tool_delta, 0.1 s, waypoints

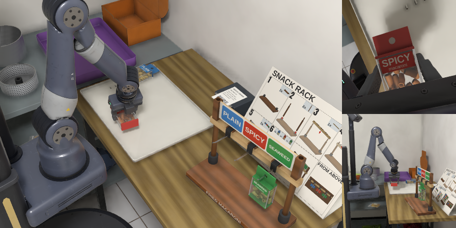R -173 1048 1175, -15 94 30, 90 0 43, 64. Base. Camera 1121, 0 67 75, 100 0 0

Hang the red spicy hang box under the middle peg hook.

R473505469492514510497
